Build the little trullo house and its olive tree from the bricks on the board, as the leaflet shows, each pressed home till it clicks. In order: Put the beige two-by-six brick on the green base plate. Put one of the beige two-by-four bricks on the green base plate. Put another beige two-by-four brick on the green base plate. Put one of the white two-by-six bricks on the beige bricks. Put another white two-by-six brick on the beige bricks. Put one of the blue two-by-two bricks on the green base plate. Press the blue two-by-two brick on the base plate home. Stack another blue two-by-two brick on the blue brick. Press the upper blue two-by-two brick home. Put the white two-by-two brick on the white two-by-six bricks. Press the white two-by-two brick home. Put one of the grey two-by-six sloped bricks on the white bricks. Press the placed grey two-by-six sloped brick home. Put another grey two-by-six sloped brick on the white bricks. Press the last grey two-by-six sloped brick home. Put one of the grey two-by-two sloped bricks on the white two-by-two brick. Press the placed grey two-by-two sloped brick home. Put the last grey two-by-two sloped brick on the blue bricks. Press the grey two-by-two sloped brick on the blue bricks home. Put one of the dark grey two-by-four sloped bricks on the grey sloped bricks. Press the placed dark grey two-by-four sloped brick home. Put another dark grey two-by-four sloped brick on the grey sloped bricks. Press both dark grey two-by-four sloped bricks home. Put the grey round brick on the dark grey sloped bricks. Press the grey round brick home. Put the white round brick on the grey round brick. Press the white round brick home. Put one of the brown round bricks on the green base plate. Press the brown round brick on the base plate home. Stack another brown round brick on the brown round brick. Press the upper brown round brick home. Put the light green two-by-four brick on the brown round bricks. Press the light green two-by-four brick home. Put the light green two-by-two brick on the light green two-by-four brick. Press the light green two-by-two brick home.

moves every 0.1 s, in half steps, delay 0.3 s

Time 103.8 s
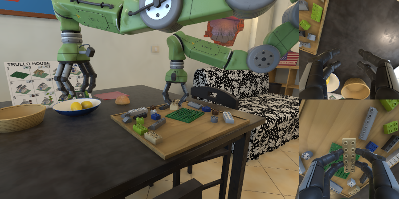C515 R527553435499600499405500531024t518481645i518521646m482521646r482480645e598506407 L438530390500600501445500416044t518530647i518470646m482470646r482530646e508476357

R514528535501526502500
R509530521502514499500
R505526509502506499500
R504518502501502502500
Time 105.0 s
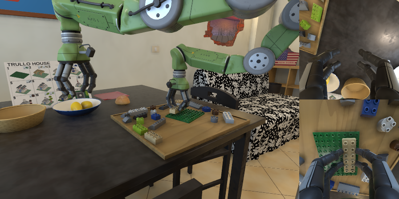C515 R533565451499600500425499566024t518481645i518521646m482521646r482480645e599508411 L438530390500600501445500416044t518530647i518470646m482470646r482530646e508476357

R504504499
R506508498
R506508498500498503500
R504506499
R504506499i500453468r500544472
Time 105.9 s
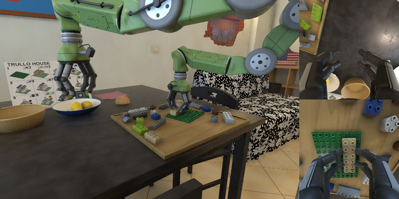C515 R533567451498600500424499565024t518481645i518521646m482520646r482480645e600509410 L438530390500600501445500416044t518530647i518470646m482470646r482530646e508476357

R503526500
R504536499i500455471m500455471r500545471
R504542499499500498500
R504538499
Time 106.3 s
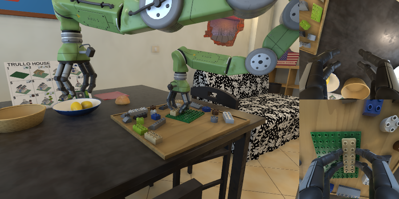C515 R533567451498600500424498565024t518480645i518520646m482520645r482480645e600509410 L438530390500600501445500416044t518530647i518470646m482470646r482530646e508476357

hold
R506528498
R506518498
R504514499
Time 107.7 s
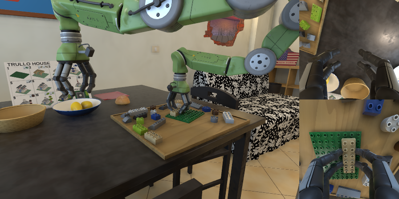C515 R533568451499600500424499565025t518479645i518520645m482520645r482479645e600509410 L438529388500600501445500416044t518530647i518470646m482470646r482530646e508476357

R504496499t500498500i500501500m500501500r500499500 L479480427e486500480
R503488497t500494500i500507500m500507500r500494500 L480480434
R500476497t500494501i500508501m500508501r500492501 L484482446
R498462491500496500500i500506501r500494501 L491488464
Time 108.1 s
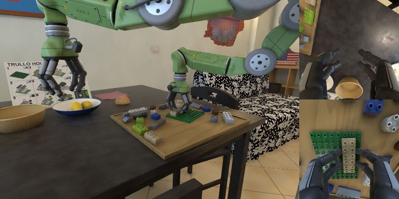C515 R533568451499600500424499565031t518476645i518523646m482523646r482476645e600509410 L433526376500600501445501416044t518530647i518470646m482470646r482530646e507475353

R492450481500488500500r500497501 L495492478
R482448463500476500500i500501500m500501500 L500496490
R474452443500466500500
R467462429499458498500t500499500
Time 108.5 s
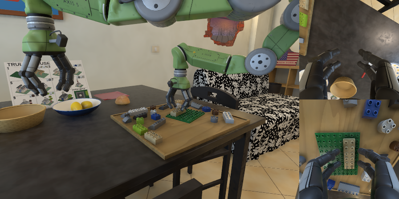C515 R533562449498600500423499564043t518470646i518530647m482530647r482470646e600509410 L430523366500600501445501416044t518530647i518470646m482470646r482530646e505474350

R462468422499454498500
R461476421499452498500
R463482420500452500500
R463486420500452500500
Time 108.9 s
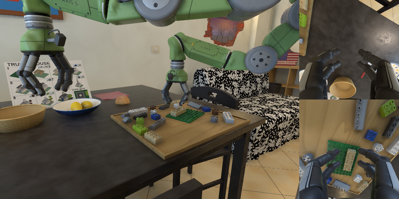C515 R525552435499600500407499537045t518470646i518530647m482530647r482469646e596506407 L430523365500600501445500416044t518530647i518470646m482470646r482530646e504473349

R463490420500450500500
R461494418500450500500
R461498418498452501500
R463502420498452501500
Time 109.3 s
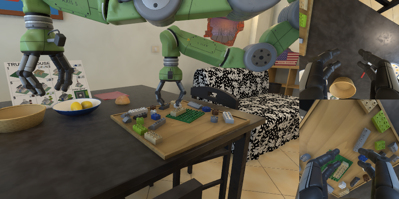C515 R517549418500600501400500502045t518469646i518530647m482530647r482469646e591504403 L430523365500600500445500416044t518530647i518470646m482470646r482530646e504473349

R464504421498452501500
R464510424500454500500
R467514429500458500500
R475520441498464501500
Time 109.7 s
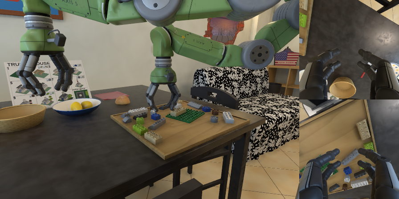C515 R508550401500600500406500467045t518469646i518530647m482530647r482469646e584502398 L430523365500600500445500416044t518530647i518470646m482470646r482530646e504473349

R480526454498472501500
R487528472498484501500
R496528485498492501500
R502522496
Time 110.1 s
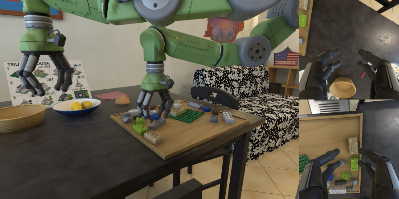C515 R502553389500600501417501445045t518469646i518530647m482530647r482469646e579500395 L429523365500600500445500416044t518530647i518470646m482470646r482530646e505473349

R502514499
R501508502
R503506500
hold
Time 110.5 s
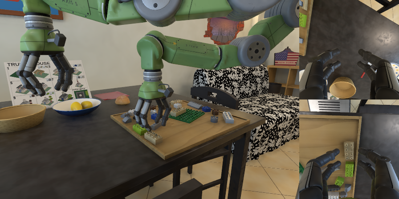C515 R501559386500600500420500440045t518469646i518530647m482530647r482469646e577500393 L430523365500600500445500416044t518530647i518470646m482470646r482530646e505473349

R503502500
hold
hold
hold
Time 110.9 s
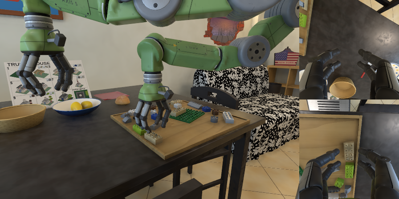C515 R501560386500600500420500440045t518469646i518530647m482530647r482469646e578500393 L430523365500600500445500416044t518530647i518470646m482470646r482530646e504473349

R503508500
R503518500
R503524500
R503526500
R503524500
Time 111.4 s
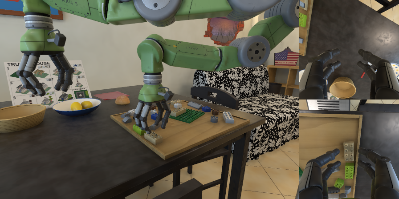C515 R501562386500600500420500440045t518469646i518530647m482530647r482469646e578500393 L430523365500600500445500416044t518530647i518470646m482470646r482530646e504473349

R502520499
R502514499
R503510500
R503506500
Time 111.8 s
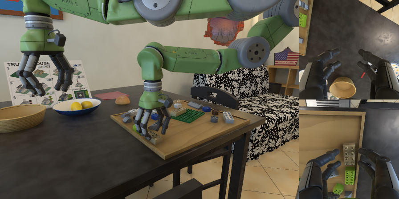C515 R501568387500600500420500440045t518469646i518530647m482530647r482469646e577501393 L430523365500600500445500416044t518530647i518470646m482470646r482530646e505473349

hold
hold
hold
Rt500505500i500495500m500495500r500505500
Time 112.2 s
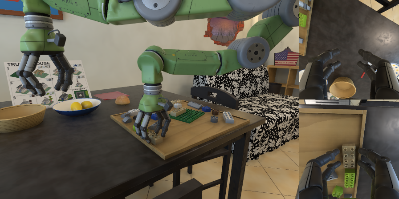C515 R501569387500600500420500440045t518469646i518530647m482530647r482469646e577501393 L430523365500600500445500416044t518530647i518470646m482470646r482530646e505473349

Rt500510500i500489500m500489500r500511500
R503500500t500511500i500488500m500488500r500512500
Rt500511500i500489500m500489500r500511500
Rt500509497i500486495m500486495r500513495
Rt500522490i500468484m500468484r500532484
Rt500533481i500453469m500453469r500546470
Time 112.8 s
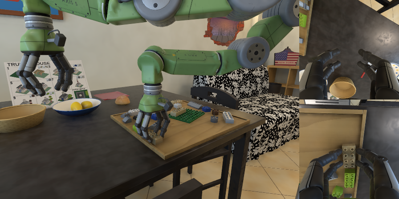C515 R501569387500600500420500440029t518477646i518523647m482523647r482477647e577501393 L430523365500600500445500416044t518530647i518470646m482470646r482530646e504473349

R502498499t500533481i500454469m500454469r500546470
hold
Rm500455470
Rr500545471
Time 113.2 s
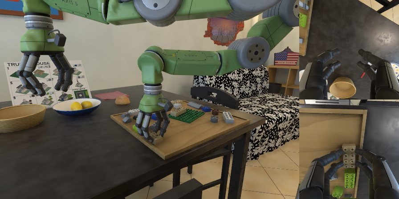C515 R501570387500600500420500440025t519480646i518520646m482520646r482479646e578501393 L430523365500600500445500416044t518530647i518470646m482470646r482530646e504473349

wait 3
R503492500
R503482500
R507466505501498502500
R515452516
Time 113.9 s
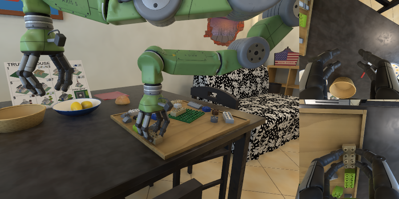C515 R501569387500600500420500440024t519480645i518521646m482520646r482480645e578501393 L430523365500600500445500416044t518530647i518470646m482470646r482530646e504473349

R529444536500496500500
R545446559499494498500
R558454574500494497500
R563464583502494499500
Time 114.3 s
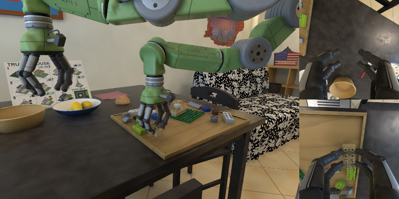C515 R502561389499600500421499439024t519480645i518521646m482520646r482480645e580501394 L429523365500600501445500416044t518530647i518470646m482470646r482530646e504473349

R567472588502492499500
R568478589502490499500
R568484589500492497500
R569490591500492497500
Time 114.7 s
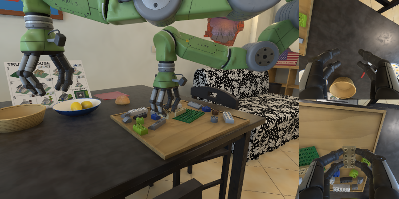C515 R514552405499600500424499436024t519480645i518521646m482520646r482480645e589504399 L430523365500600501445500416044t518530647i518470646m482470646r482530646e504473349

R569496591502492499500
R569500591503492497500
R568506586503492497500
R566512583502492499500
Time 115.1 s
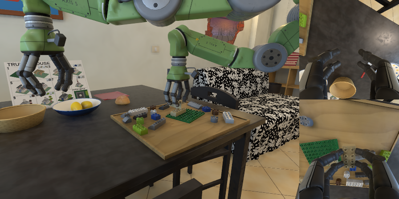C515 R530549426499600499428498430024t519480645i518521646m482520646r482480645e602505403 L430523365500600501445500416044t518530647i518470646m482470646r482530646e504473349

R558520574502492499500
R548524562502494499500
R535530543502496499500
R520532525502498499500
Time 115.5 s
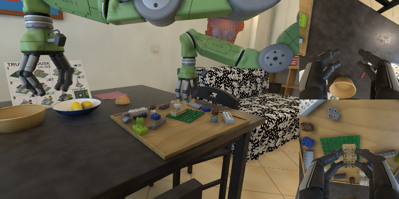C515 R543552443499600500432499426024t519480645i518521646m482520646r482480645e609506405 L430523365500600501445500416044t518530647i518470646m482470646r482530646e504473349

R509526511
R505518503
R503512500
R503508500
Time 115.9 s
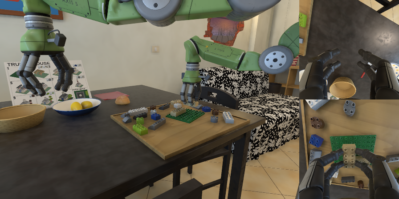C515 R547557449500600500434500425024t519480645i518521646m482520646r482480645e610507405 L430523365500600500445500416044t518530647i518470646m482470646r482530646e504473349

R503504500
R503504500
hold
R502500499
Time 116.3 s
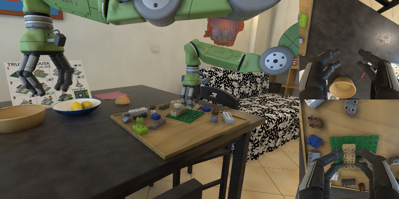C515 R548560449500600500434500425024t519480645i518521646m482520646r482480645e610508405 L430523365500600500445500416044t518530647i518470646m482470646r482530646e504473349

hold
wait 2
R503504497499498498500
R502510496497496500500
R502514496497496500500
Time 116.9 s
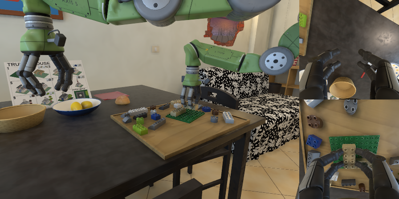C515 R548560449500600500434500425024t519480645i518521646m482520646r482480645e610508405 L430523365500600500445500416044t518530647i518470646m482470646r482530646e504473349

R503516497
R503514500
R503514500
R503512500
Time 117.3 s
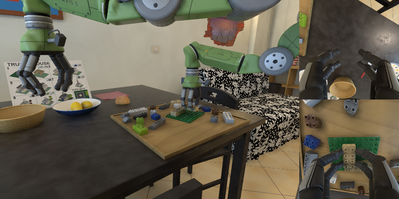C515 R548563448500600499436499424024t519480645i518521646m482520646r482480645e610508405 L430523365500600500445500416044t518530647i518470646m482470646r482530646e504473349

R502508499
R502504499
hold
hold
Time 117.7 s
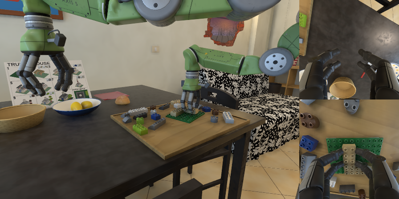C515 R548566448500600499436499424024t519480645i518521646m482520646r482480645e610509405 L430523365500600500445500416044t518530647i518470646m482470646r482530646e504473349

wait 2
R501500502
hold
R501500502
R503502500
R503504500
